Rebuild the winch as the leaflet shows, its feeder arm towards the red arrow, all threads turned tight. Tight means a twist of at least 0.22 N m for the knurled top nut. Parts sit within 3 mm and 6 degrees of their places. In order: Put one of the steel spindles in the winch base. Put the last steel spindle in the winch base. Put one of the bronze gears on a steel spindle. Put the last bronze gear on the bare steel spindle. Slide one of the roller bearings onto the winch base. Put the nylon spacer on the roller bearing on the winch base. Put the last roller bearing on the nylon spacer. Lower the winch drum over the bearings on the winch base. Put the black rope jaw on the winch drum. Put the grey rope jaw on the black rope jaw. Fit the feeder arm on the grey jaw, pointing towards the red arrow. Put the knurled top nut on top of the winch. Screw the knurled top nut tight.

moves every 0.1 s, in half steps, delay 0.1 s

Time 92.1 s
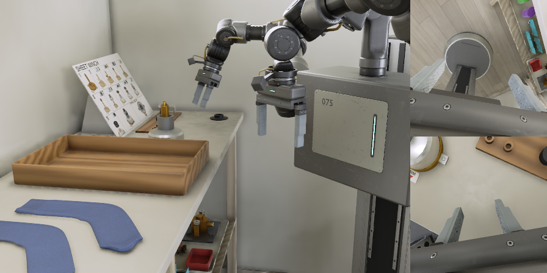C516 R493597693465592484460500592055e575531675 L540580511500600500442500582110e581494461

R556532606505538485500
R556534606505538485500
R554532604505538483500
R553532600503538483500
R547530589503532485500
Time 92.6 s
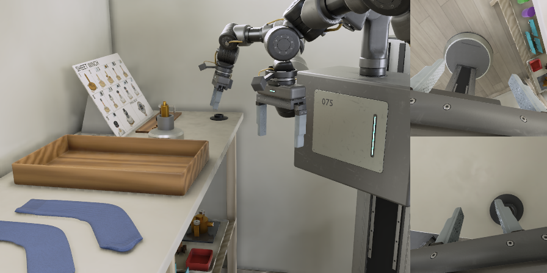C516 R508606719475597497493501600055e570531676 L540580511500600500442500582110e581494461

R535524567502522491500
R522514543501512496500
R510506519
R503500506502502498500
hold
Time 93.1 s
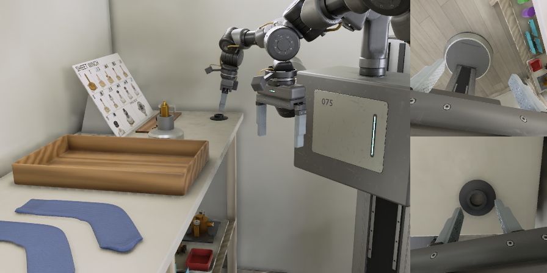C516 R513609729479598500504500600055e565533677 L540580511500600500442500582110e581494461

hold
hold
hold
R500500498
R498502498
hold
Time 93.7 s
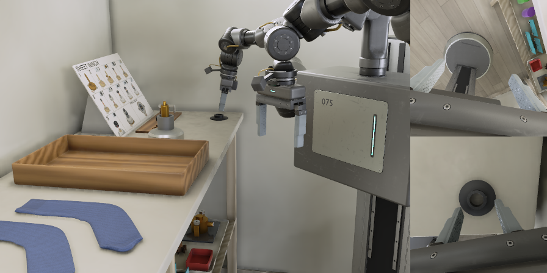C516 R513609729479598501504500600055e565533677 L540580511500600500442500582110e581494461

hold
hold
R491506498e497510505
R485514497e493516507
R485526497e496522509
R492532499
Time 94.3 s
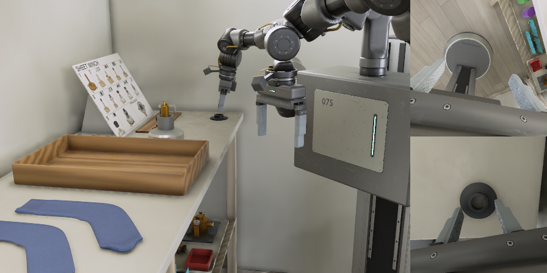C516 R511611728479598501504500600055e564535679 L540580511500600500442500582110e581494461

R498528498
R500518500
hold
hold
hold
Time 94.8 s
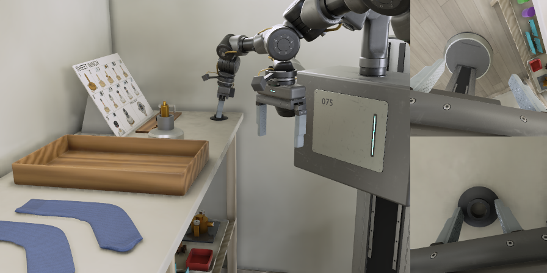C516 R510616728479598501504500600055e564538680 L540580511500600500442500582110e581494461

R502500500500498500460
R502500500500498500460
R500500500500500500460
R500498500500500500460
R500498498500500500490
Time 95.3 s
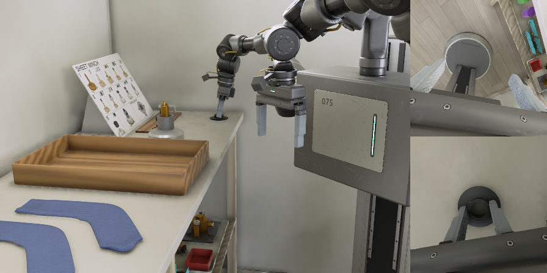C516 R510616728480598501503500600037e564538680 L540580511500600500442500582110e581494461

R500500498500500500490
R500500500500500500490
hold
hold
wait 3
R499484494
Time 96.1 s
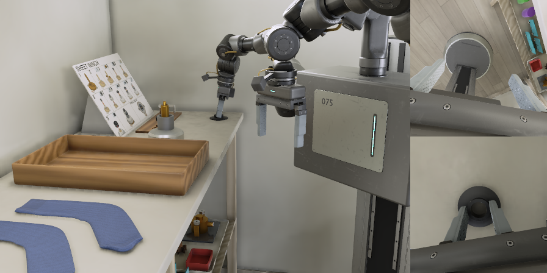C516 R510616728480598501503500600037e564538680 L540580511500600500442500582110e581494461

R493468483
R480452457
R467446429
R457446408
R454448403498500500500
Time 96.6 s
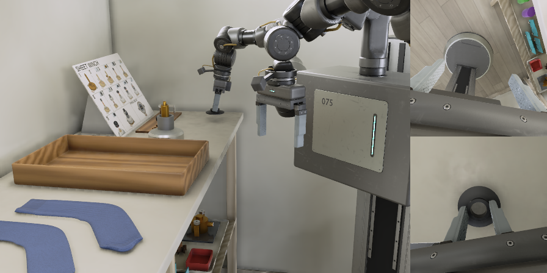C516 R504606716480598501503499600037e567531677 L540580511500600500442500582110e581494461

R451448401
R451450401
R449450400e488460480
R451450399e482458479
R451450399e476462480
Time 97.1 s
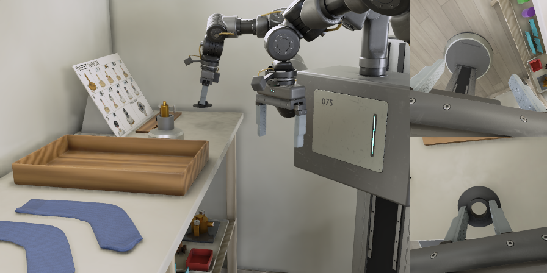C516 R491593691479598501503499600037e565522672 L540580511500600500442500582110e581494461

R451452399
R449454401
R449454400
R449454400
R451456397
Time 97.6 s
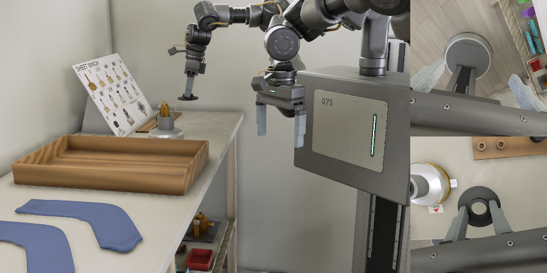C516 R479581666480598501503500600037e555513667 L540580511500600500442500582110e581494461

R449460398
R449464398
R449474398
R452486405
R467504431
